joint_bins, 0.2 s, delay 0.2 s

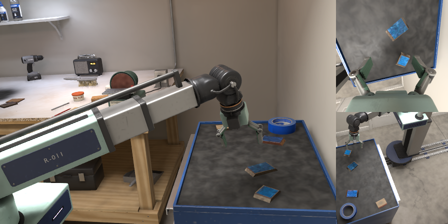R joints -32 101 89 114 7 -84 -53, 647 398 135, 18 25 -95, 98 -10 16, 96. Torso joints 692. Base. Camera 659 -605 590, -22 92 -32, 98 20 -9

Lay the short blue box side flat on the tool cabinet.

137 123 128 128 131 132 148 255 128 128 128 128
